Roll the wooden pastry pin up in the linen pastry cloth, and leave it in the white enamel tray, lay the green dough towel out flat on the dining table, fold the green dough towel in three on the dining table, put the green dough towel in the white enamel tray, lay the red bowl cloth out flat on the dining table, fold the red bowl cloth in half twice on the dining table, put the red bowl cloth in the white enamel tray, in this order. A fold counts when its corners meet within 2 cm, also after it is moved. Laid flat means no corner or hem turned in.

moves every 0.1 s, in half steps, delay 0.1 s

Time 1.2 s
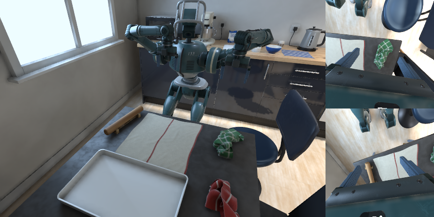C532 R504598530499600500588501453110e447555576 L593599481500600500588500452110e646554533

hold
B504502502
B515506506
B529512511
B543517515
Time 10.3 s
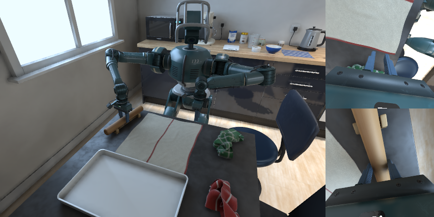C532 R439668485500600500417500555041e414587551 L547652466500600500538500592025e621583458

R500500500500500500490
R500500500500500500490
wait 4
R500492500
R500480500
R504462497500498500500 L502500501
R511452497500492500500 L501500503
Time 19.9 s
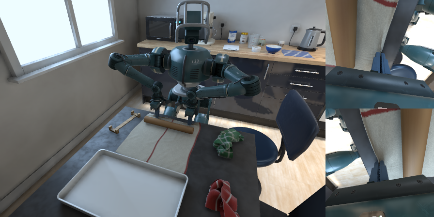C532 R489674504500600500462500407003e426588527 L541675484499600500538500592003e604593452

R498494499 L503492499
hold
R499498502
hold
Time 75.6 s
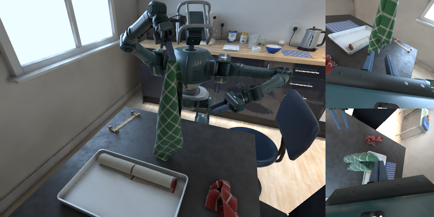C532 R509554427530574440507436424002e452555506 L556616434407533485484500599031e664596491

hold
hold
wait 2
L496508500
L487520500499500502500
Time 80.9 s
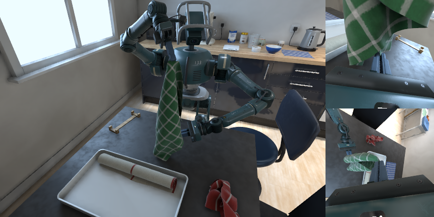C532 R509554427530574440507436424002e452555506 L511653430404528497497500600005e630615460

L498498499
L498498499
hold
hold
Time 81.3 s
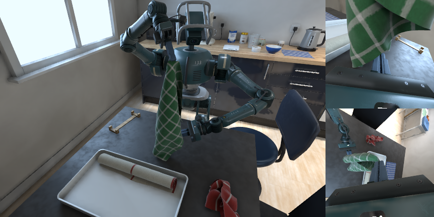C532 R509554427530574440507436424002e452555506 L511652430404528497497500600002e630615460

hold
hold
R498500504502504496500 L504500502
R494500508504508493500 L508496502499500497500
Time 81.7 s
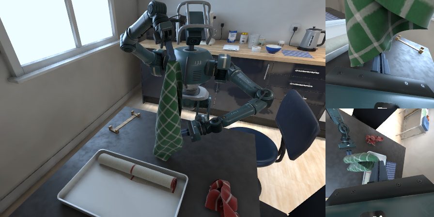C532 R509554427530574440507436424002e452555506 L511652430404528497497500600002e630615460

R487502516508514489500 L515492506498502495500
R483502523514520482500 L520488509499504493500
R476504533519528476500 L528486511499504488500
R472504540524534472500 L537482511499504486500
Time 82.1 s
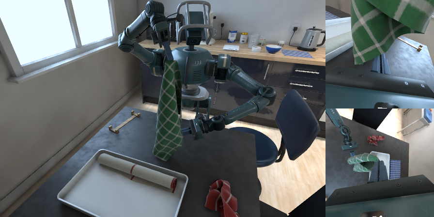C532 R506554430530576442491442419002e449555507 L514650432405531498498501600002e632611460

R467504546529540468500 L543478514500506484500
R465506549530544464500 L546478515500506484500
R463506553532546465500 L545478517500506482500
R463506553534548466500 L545478517500506482500
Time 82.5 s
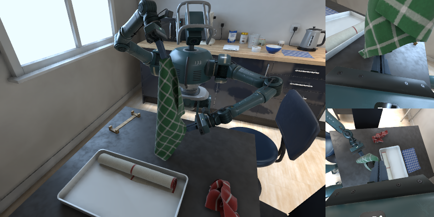C532 R499555440533579448456465418002e442556513 L524646434409542501502501600002e637599462

R464508551533548468500 L546476515499508481500
R465510549532548469500e467502537 L545474517500508484500
R464512551534548470500e469500538 L543470516500508484500
R468512551534548470500 L542468518500508482500
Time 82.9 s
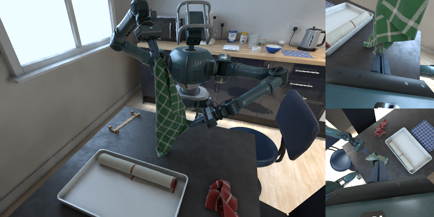C532 R492557451535583456425496434002e435557520 L533641438415553505507501600002e642587467

R469516549536550471500 L540466519500508482500
R472520549535550473500 L537464520500508484500e518472526
R473522547535550476500 L537462520500510484500e521484525
R473524547535550476500 L537458520500510482500e520492522
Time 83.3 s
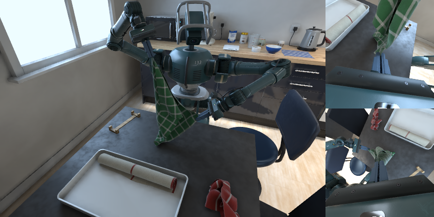C532 R485561461537586464409526468002e429559527 L542634442423563509512501599002e646579472

R473524547535552476500 L535458519502508483500e517496518
R473526547536552479500 L535458519501508485500e516496517
R475524548537552481500 L534458521501510485500e512492516
R477526547537552481500 L533456522502510483500e508484515
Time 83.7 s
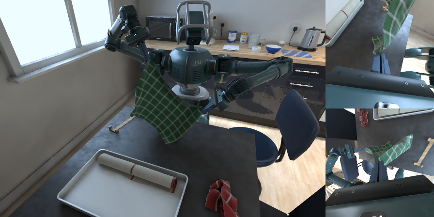C532 R480566470539587471409542505002e423562535 L548626445431571514518498598002e650578477

R480528546537552481500 L529456522502510483500e502478513
R480530546538552484500 L527454521501510485500e501478512
R483532545537552486500 L526450523501510485500e499476511
R486534543537552486500 L524448527502510483500e494472511
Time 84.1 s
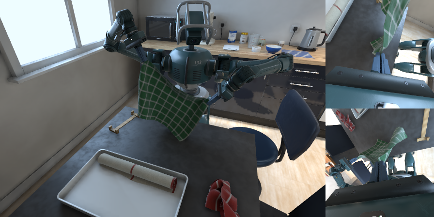C532 R475572481541589480429545554002e419565542 L556615450441579519525495597002e651574480

R489536542539552487500 L520446526502510483500
R489538542540554489500 L518446526504510484500
R489538542540554489500 L518446526503510486500
R489536542539552491500 L520446526503510486500
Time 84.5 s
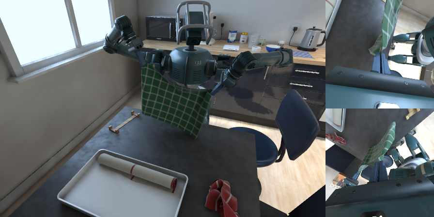C532 R473580490542590488460530586002e416569549 L560604456453585524530490595002e650568482

R491534538536548492500 L518450526503508486500
R493532535534544495500 L516454522505508487500
R494526528530538495500e494512524 L513462518503508490500e488474505
R495520522522530496500 L511470513502506492500
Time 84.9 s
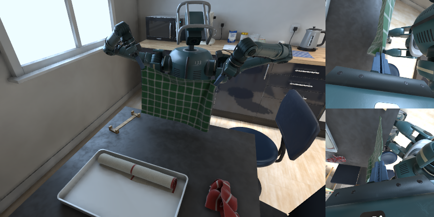C532 R471587497544590496493508599002e413574555 L564594460463588529535485592002e647563483

R496514516514520499500 L509480509501504494500
R497510510509512500500 L503488506
L501496503501502498500
hold
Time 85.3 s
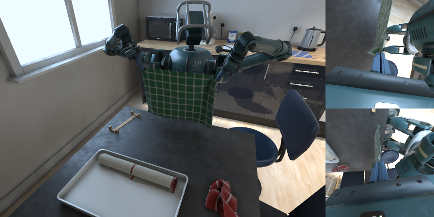C532 R470590500545589498507498600002e412576558 L565590462467589530537483592002e646560483

hold
hold
hold
hold
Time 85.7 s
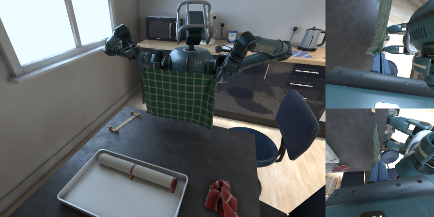C532 R470590500545589498507498600002e412576558 L565590462467589530537483591002e646560483

hold
hold
hold
hold
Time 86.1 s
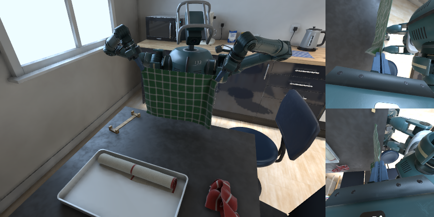C532 R470590500545589498507498600002e412576558 L565590462467589530537483591002e646560483

hold
hold
hold
hold
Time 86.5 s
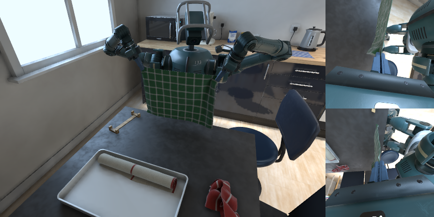C532 R470590500545589498507498600002e412576558 L565590462467589530537483591002e646560483

hold
hold
hold
hold
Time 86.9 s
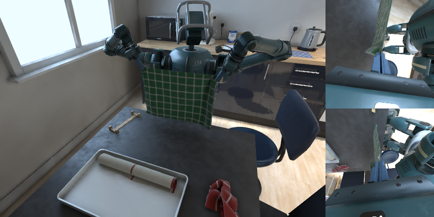C532 R470590500545589498507498600002e412576558 L565590462467589530537483591002e646560483

R502500505503500499500 L502500505499502493500
R505500512 L505500512497504485500
R510502524505500498500 L507502524492506468500
R514504533508500498500 L511504535489510456500
R518508543509500496500 L515508544490512447500e448444509
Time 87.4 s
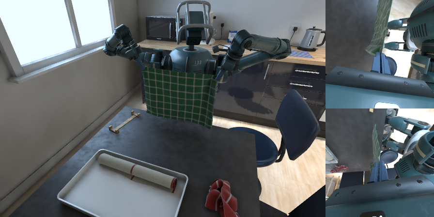C532 R472590503546589500507496600002e412576559 L566590465478593528537481591002e643557483

R523512551512500495500 L518512551491512448500e450448514
R528520562513500493500 L523520562497510458500e472466515
R530530571513500493500 L528532571505506473500e496486512
R527546569514500494500 L527548569509502487500e516504508
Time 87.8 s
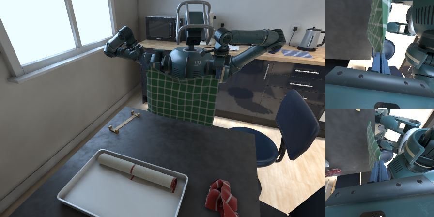C532 R476593513548587507506488599002e411580563 L570593475514596523536474589002e634547486

R524562558517500493500 L524564558508500493500e522516501
R516582538520500492500 L516582538506500497500e517522489
R508596520520500492500 L508594520e507524479
R498598499514500494500 L498598499e495524470
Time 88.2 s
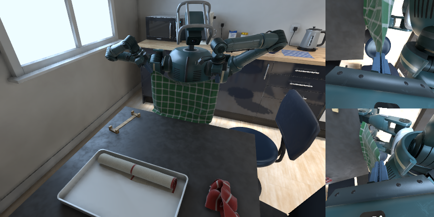C532 R481606525553583517506477597002e410590570 L575606487521594527535467587002e637549486

R492592482 L492592480e483522464
R481580458496500503500 L482576457e471518457
R472568438489500508500 L474564434500500500500e461518454
R465554420485500510500 L466552419e450518453
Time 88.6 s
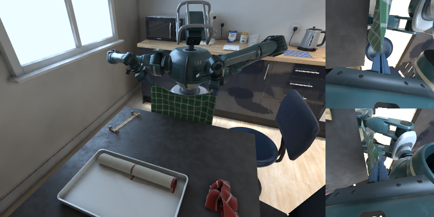C532 R480625522555581521505471596002e410595572 L574625484521594528535466587002e634553478

R463548412485500510500 L466546411498500499500e446522453
R461544407491500509500 L464542406497502496500e449538448
R461544407496498507500 L464542406496502495500e446544449
R461544407499498506500 L462542405496502495500e439536456
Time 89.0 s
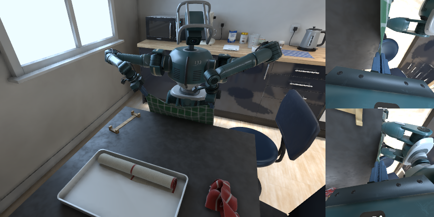C532 R472635504550585515506480598002e409590562 L566635467523593528535465587002e623559468

R461542407501498507500 L463540408497502496500e434530463
R462542410501500507500 L463540408498502495500e429532467
R463542408501500507500 L464542406496502495500
R463544408501498507500 L462542405493504496500
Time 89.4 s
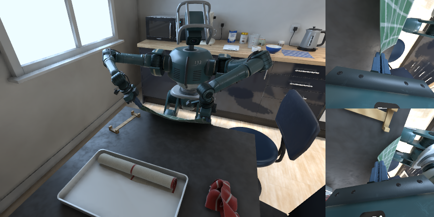C532 R465644485546587517505479598002e411586544 L559644447526593527535465587002e609567459

R463542408501498507500e531498412 L463542408490504497500
R463544408501498507500 L463542408486502497500
R462544410501498507500 L463544408483502498500e438556485
R464546411502498508500 L463544408482502500500e439562488
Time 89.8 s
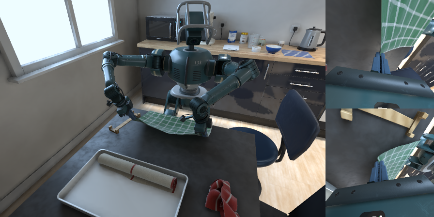C532 R457653466542589518504478597002e417586526 L551653428529593521535469588002e595576454

R465544413501498507500 L466544411484502500500
R470546425501498507500 L470544425485502503500
R476546442 L476546442488500505500
R487546464501500503500 L484546462495500509500
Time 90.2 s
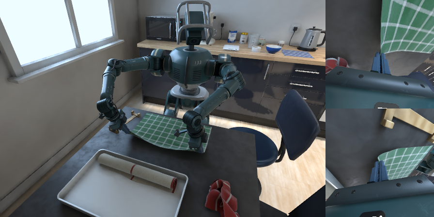C532 R450663448538590521503476597002e428593509 L544663411530595510537479591002e582589453

R493542483 L492542480500498509500
R498532495 L498530492501498507500
R499518497 L499518497502500505500
R501508498 L499508497500500504500
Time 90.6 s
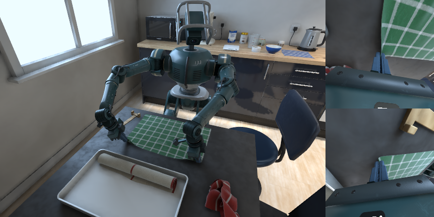C532 R448672443537591521504476597002e433599503 L542672405524597509537482591002e578597453

hold
L500500500
hold
hold
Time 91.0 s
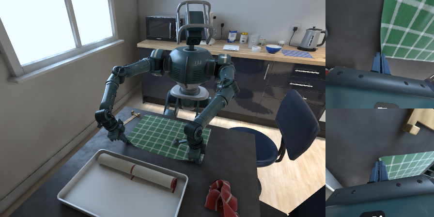C532 R448672443537591521504476597002e434600502 L542673405522597509537483591002e578598453

R497506501500500500510 L500500496500500500510
R492506498500500500518 L502500492500500500518
R489502494 L504500488
R487502491499500502509 L505500487500500500510
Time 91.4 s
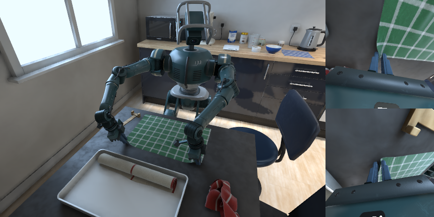C532 R447673443537590521503476597015e434600502 L542673404522597509537483591014e578598453

R484502492 L506502485
R480502491 L507500483
R471496491 L510492476
R467484489 L513480471
